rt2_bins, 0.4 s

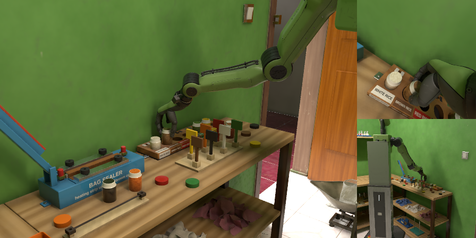R 521 -448 869, 0 0 -100, 71 -70 0, 33, tips 15 22 124, 24 70 125, 7 70 125, -10 43 56. Base. Camera 546 795 1320, -5 -95 -30, -100 5 1

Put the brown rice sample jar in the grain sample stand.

0 128 128 121 128 128 131 206 128 128 128 128 128 128 128 128 128 128 128 128 128 128 128
